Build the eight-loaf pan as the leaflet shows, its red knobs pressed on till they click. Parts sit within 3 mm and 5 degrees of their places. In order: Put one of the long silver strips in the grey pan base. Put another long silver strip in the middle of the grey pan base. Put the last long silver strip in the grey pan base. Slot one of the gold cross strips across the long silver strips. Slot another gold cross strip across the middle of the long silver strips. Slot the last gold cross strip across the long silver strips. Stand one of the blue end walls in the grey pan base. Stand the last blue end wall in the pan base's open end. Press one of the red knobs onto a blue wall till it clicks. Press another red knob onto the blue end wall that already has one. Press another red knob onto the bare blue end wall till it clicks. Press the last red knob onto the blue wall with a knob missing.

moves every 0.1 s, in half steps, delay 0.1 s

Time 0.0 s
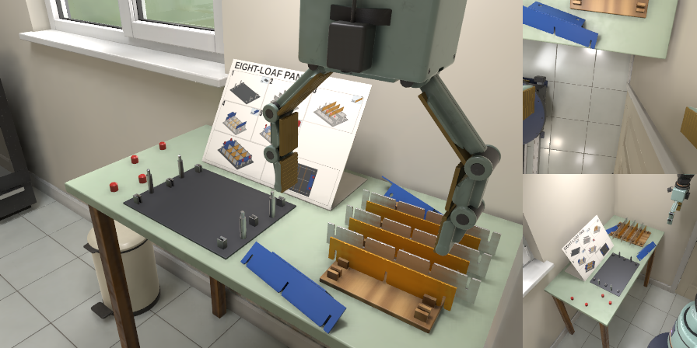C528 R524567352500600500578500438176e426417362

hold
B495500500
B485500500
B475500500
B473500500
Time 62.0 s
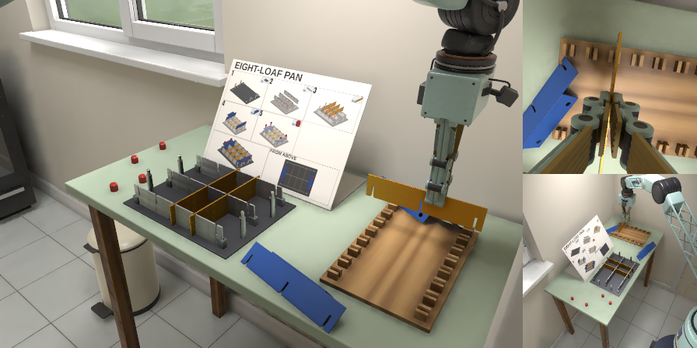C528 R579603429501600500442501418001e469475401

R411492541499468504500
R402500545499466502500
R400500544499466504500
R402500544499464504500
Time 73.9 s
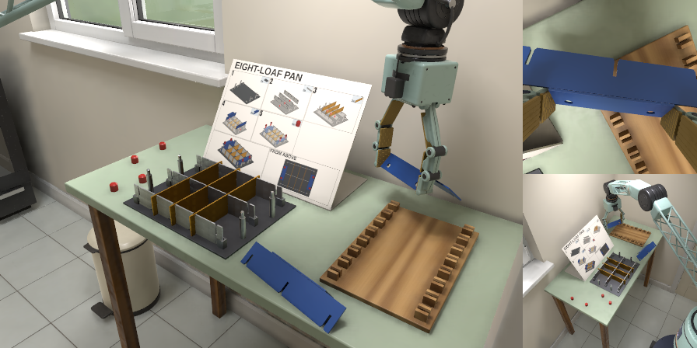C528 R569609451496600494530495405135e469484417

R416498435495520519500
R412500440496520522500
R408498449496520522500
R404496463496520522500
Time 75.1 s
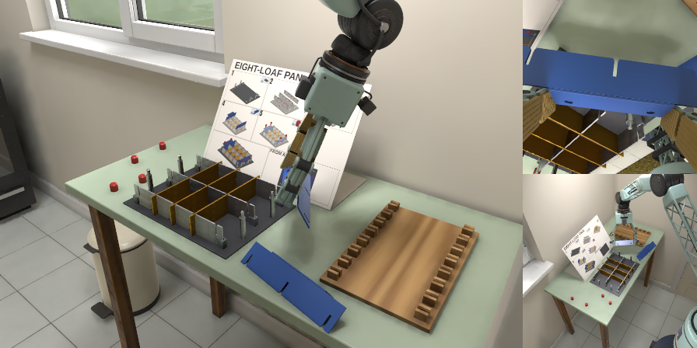C528 R506607447459591504485497401135e454457411

R410494559505522520500
R413496558508520519500
R413496558509520519500
R413494558509520519500
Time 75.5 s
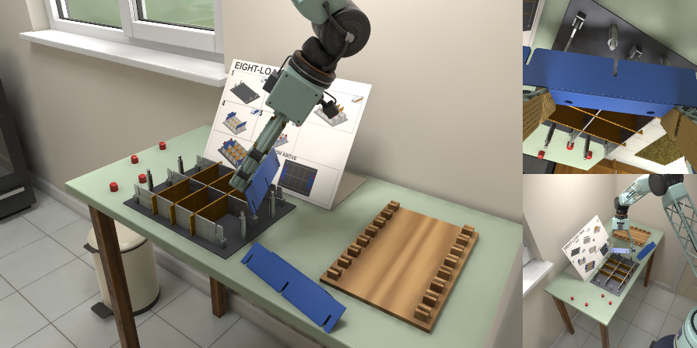C528 R486606460450585514470498405135e450454414

R412496560508522519500
R413496558508522517500
R412496560510520517500
R413494558512520516500
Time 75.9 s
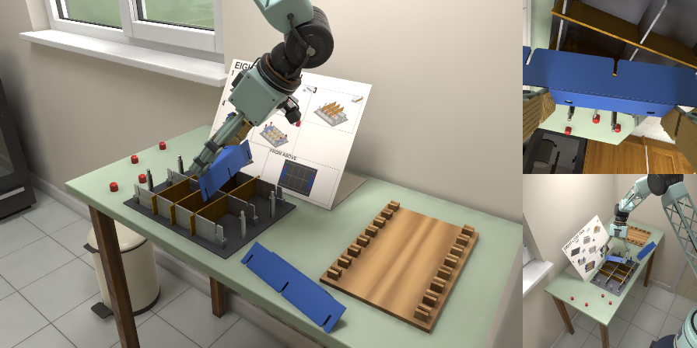C528 R467605473443578527456499410135e445450417

R413494558511520515500
R413494558511520515500
R414496558511520515500
R422500552511518513500
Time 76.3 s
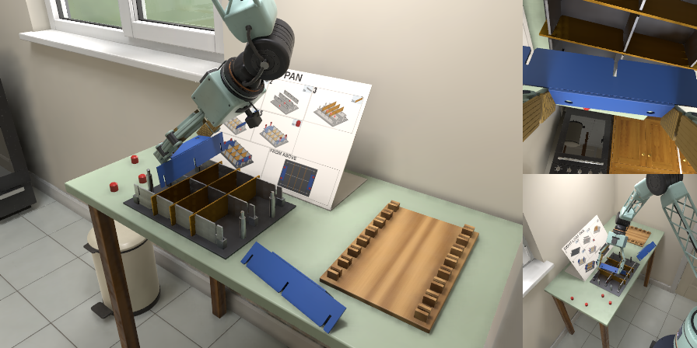C528 R448604485441570541443500418135e440446421

R433508544512516511500
R457522530
R482530514503502505500
R495522505
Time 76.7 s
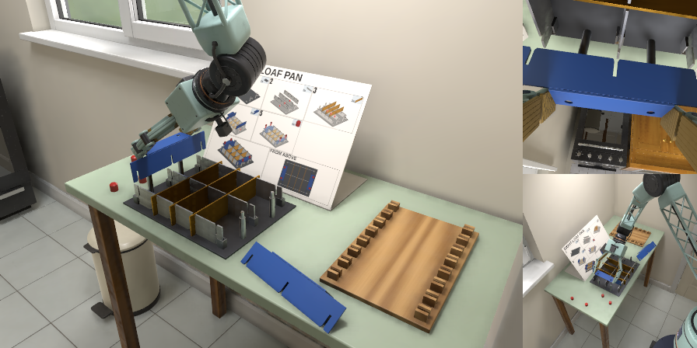C528 R438608492441565548437501422135e440448425

hold
hold
hold
R501502498
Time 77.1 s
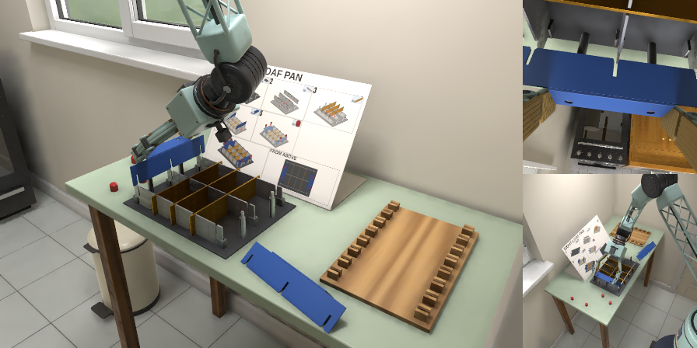C528 R437609492441564548437501422135e441449425

R501506496
R501514498
R500524500
R502528501
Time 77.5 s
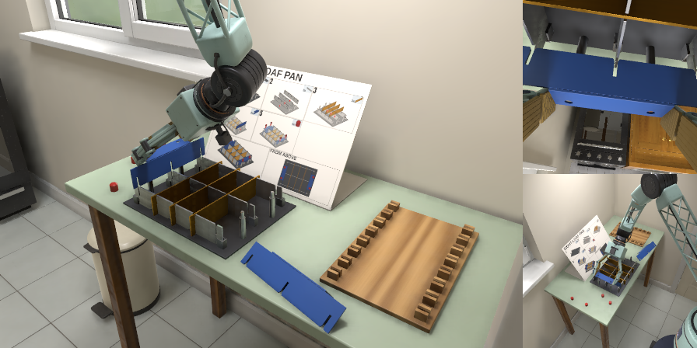C528 R437612492440564548437500422135e442452426

R502528499
R500528500
R500526500
R500520500
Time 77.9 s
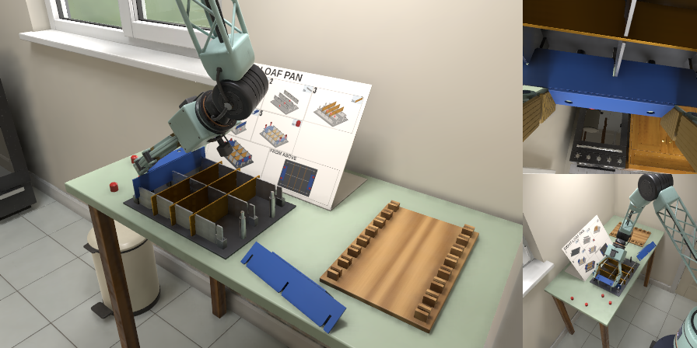C528 R438618492440564548437500422135e446456427

R500514500
R500512500
R500512500
R500514500
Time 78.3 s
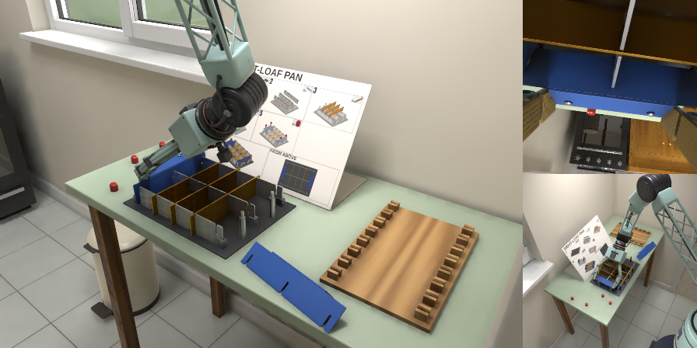C528 R438622492441564548437500422135e447459428

R500512500
R502506501
R500504500
hold
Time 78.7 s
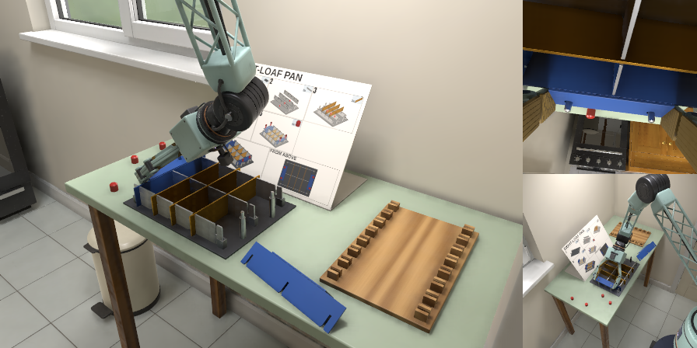C528 R438623492440564548437500422135e448460429

R500504500501500498500
R500500500500500500500
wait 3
R500500500500500500515
hold
hold
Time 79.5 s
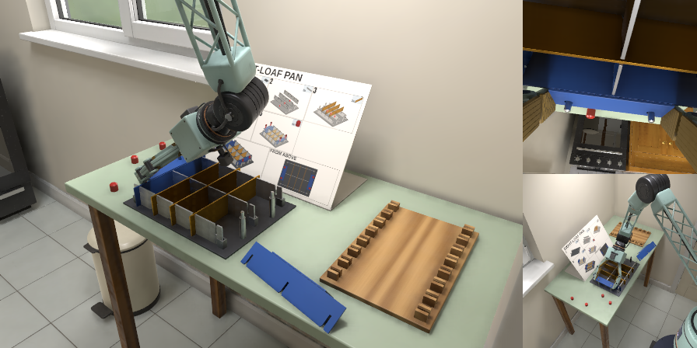C528 R438623492440564548437500422135e448460429

hold
hold
hold
hold
R502484501501500498500
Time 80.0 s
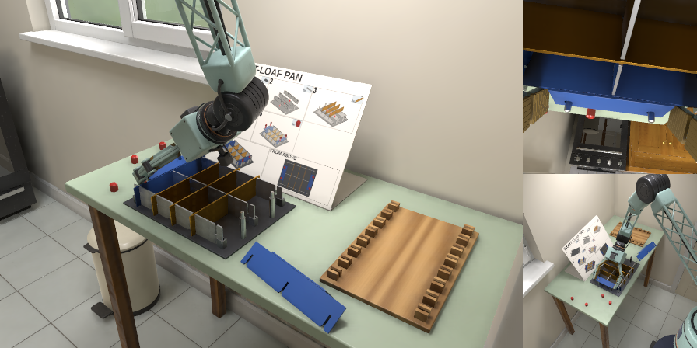C528 R438623492440564548437500422150e448460429

R505462497
R515446483497492495500
R531444467496482493500
R548458451494474492500
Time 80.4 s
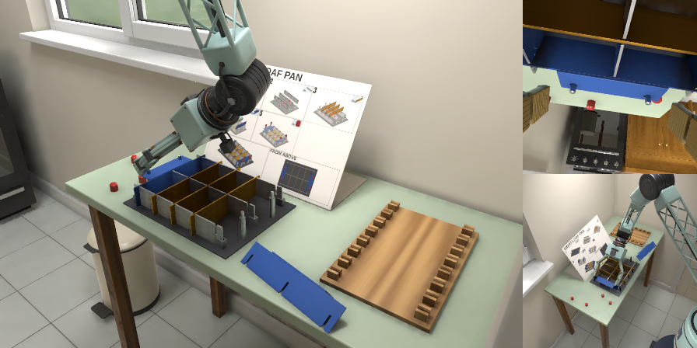C528 R441613488440567544442501419150e443452425

R563480434492468492500
R571496428494466490500
R571502426494466490500
R571504426493466488500
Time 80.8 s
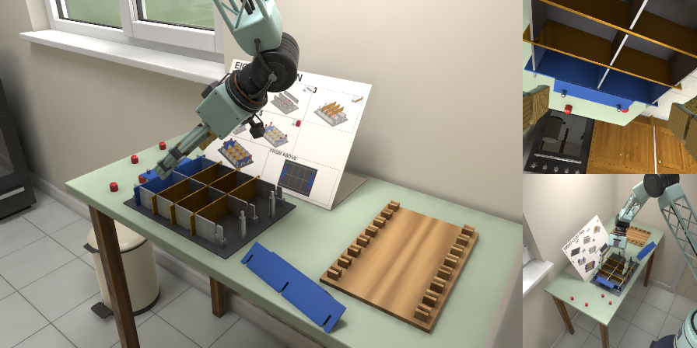C528 R456610473437573527463502407150e446453420

R571504428493466488500
R571502428493466486500
R573504426495466486500
R571502426495466486500
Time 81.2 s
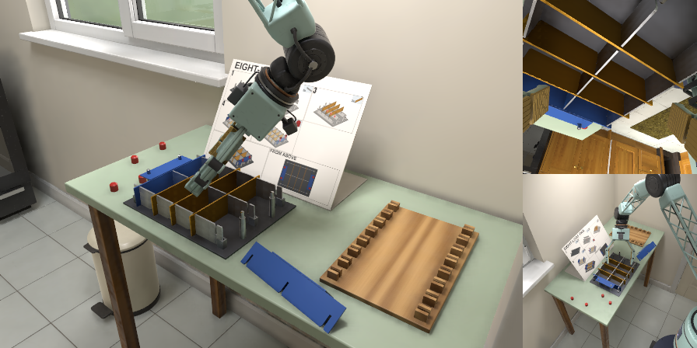C528 R471610457440579510487502401150e450455417

R571504426496466484500
R571504426496466484500
R571504426498466485500
R571504426498466485500
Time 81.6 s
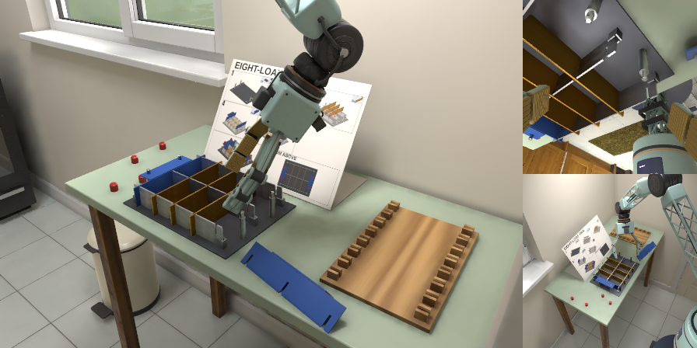C528 R487611441447585496511502401150e453457413

R571502426498466485500
R573502426500466484500
R573504426502466484500
R571504426502466484500
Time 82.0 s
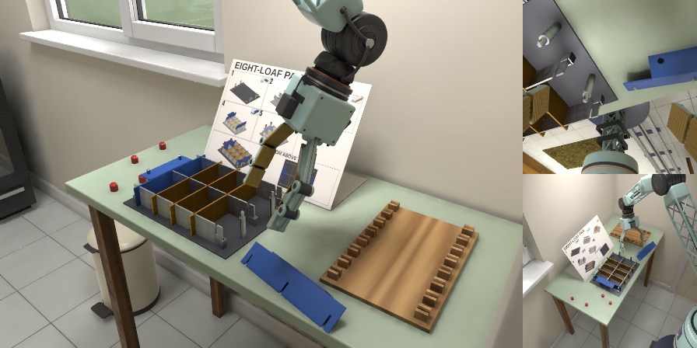C528 R502611425458590486535502406150e455456407

R571510428502466484500
R565524434502466486500
R559540441502468486500
R544546458501474488500
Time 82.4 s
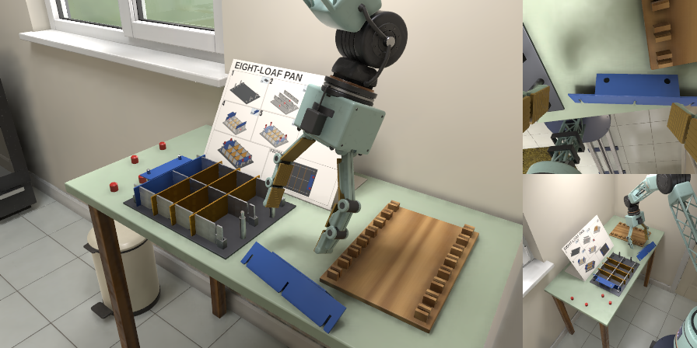C528 R516616410470593481556502417150e458458401

R525536476503482490500
R511522488
R503510495499496496500
hold
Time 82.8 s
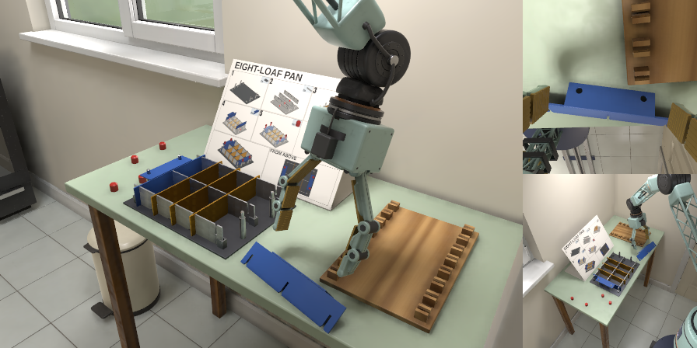C528 R520621407475595480563501422150e459459400

R500500500
hold
hold
R497518495
R492534492
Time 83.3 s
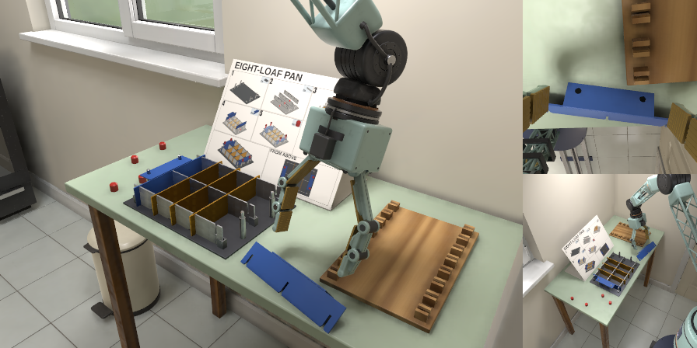C528 R520621407475595480563500423150e459460400

R488544489498500501500
R488540489
R492534492
R493524494
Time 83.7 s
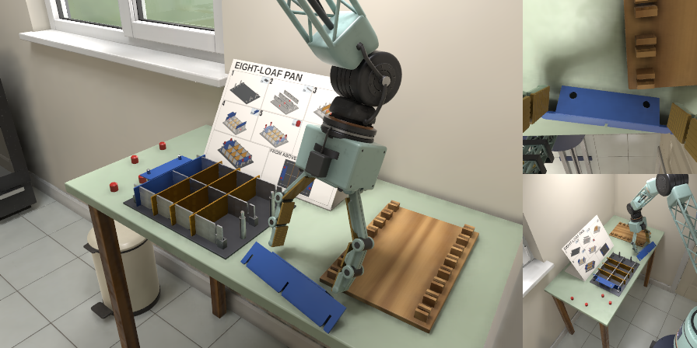C528 R518630405475594479563500423150e462464401

R497512497
hold
R500500500
R500500500500498500470
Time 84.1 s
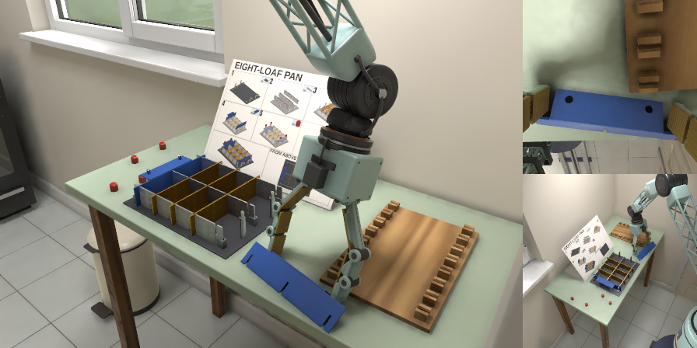C528 R517633404475594479563499423150e463465401

hold
hold
hold
hold
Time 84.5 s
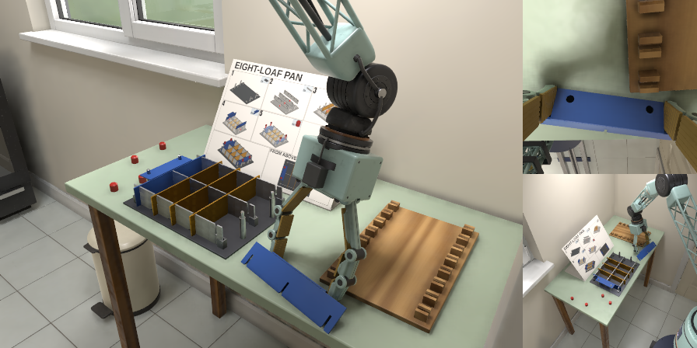C528 R517633404475594479564500423135e463465401

hold
hold
hold
R499482502
R500460500
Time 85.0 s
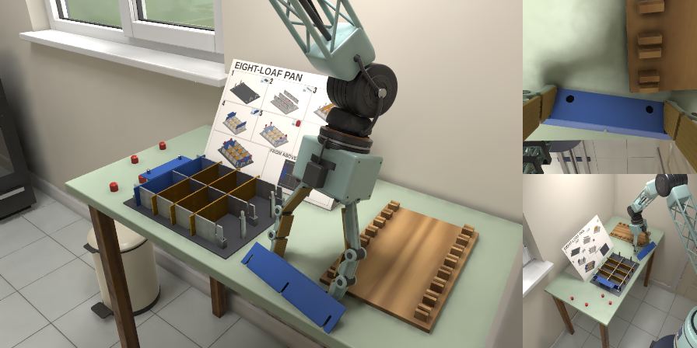C528 R517632404475594478564500423135e462464401

R500432500
R499418502500502500500
R495424505502504501500
R493444511502506499500
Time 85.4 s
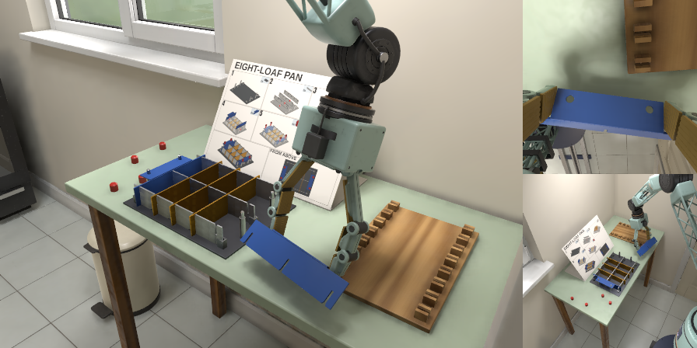C528 R516616404476595480563499422135e455453398

R492464516506516493500
R488474524509526488500
R487482528512528485500
R484488529511530482500
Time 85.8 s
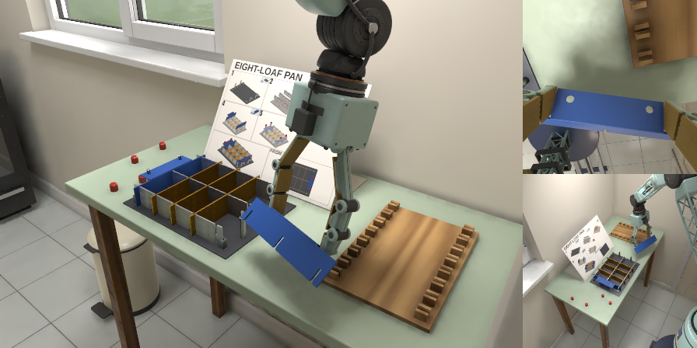C528 R514610409482598489549499413135e448444396

R484490531511530482500
R484490531511528482500
R484492531509528482500
R484492531507528481500
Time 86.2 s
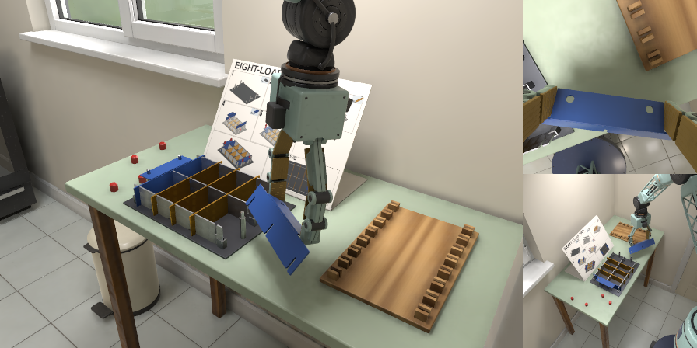C528 R510608416495600498528500404135e439436395

R484492531505528481500
R484492531503528480500
R484492531503528482500
R482492528501528482500
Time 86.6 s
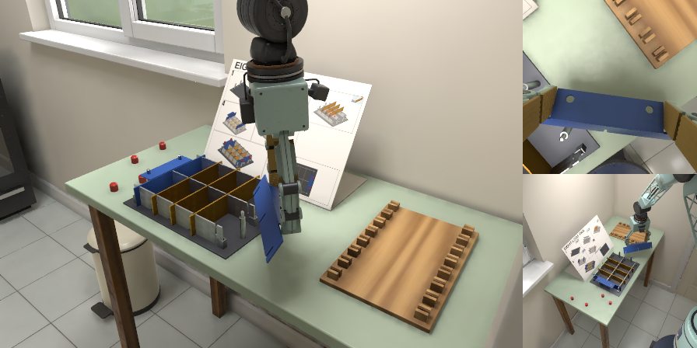C528 R507607423511599500506500400135e430429399

R485494525500526484500
R487494526500522485500
R488496522497522487500
R488494522497520487500
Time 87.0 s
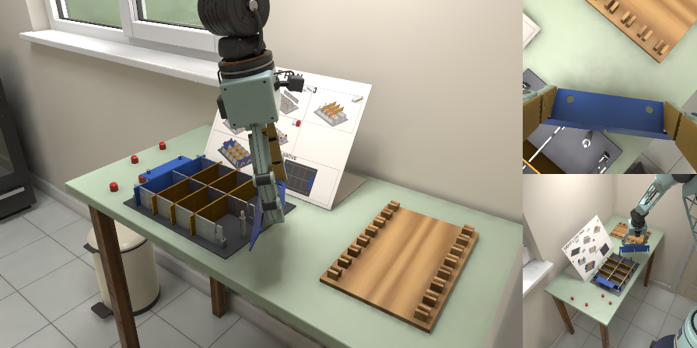C528 R504606428523597497487500401135e424426404

R491494520497518487500
R489496518497518489500
R489496520497520489500
R489494520497520487500
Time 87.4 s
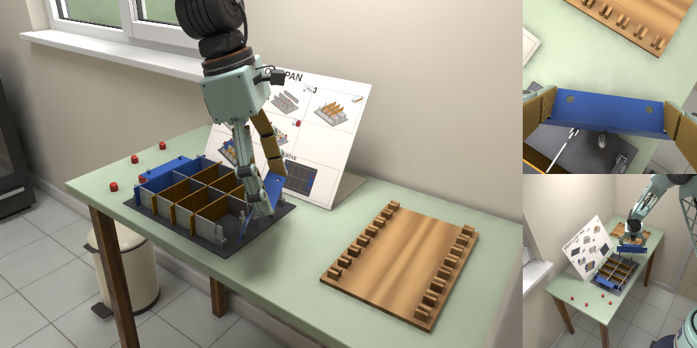C528 R502605432531595491473500404135e419425410

R488494522495520486500
R486494523494524484500
R485494527492526483500
R486494531490528483500
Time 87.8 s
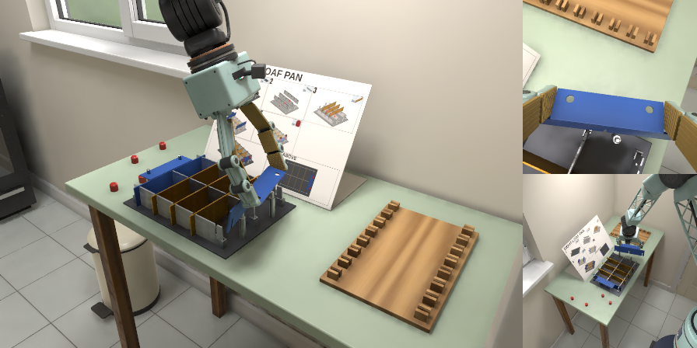C528 R499603438539590481457500410135e415426420

R484494531488530482500
R484498531488528482500
R484506529489524485500
R488520522494514490500
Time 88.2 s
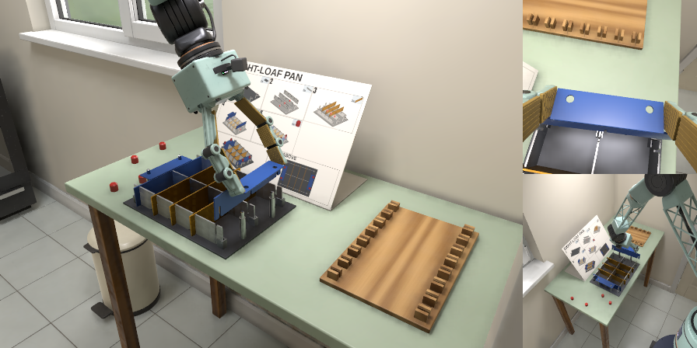C528 R495603444544583465439500421135e413431434

R492528514
R497520505
hold
hold
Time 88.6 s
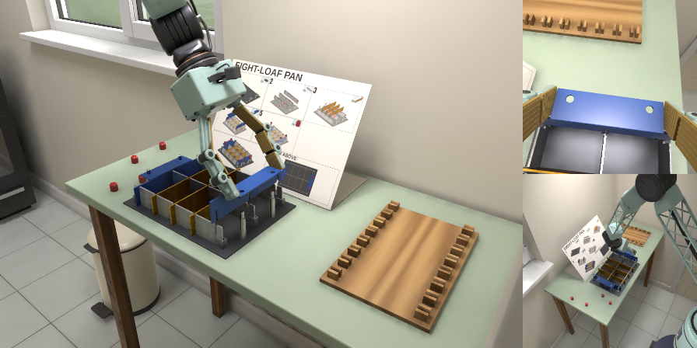C528 R494607446545581464437500422135e414435439

hold
R498504499501500502500
R498512499501500504500
R500520500
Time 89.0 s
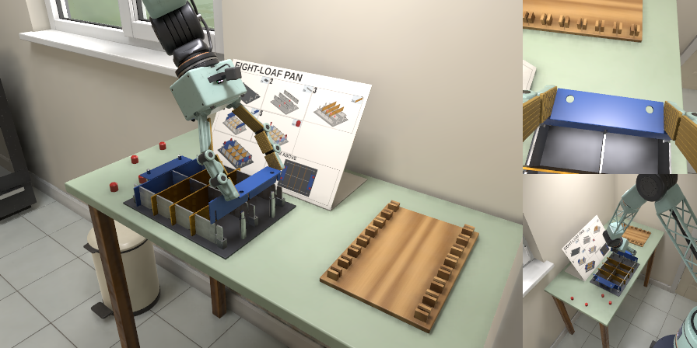C528 R494608446544582464437500422135e414435438

R500524500
R500526500
R500528500
R500528500
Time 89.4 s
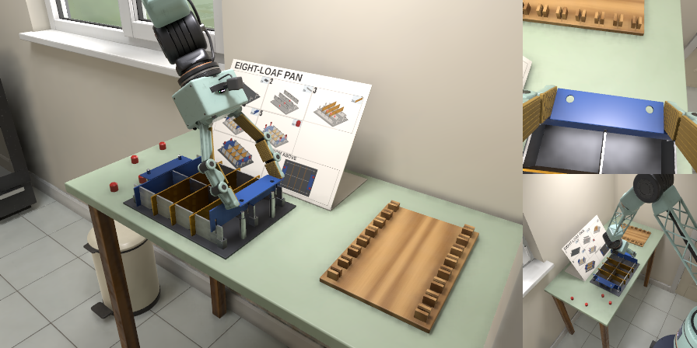C528 R494614446544583464437499422135e418439441

R498526499
R500520500
R500516500
R500512500
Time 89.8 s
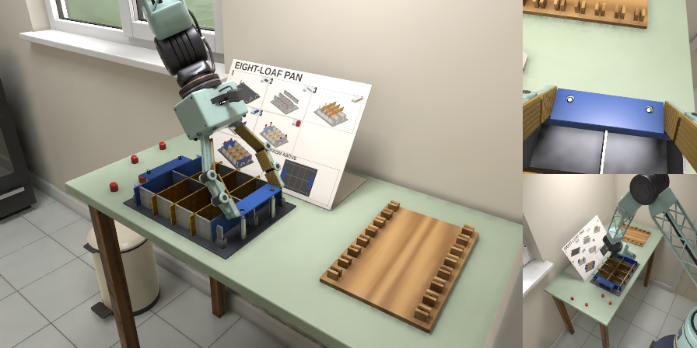C528 R494619446544583464437499422135e420442443

R500512500
R500512500
R500512500
hold
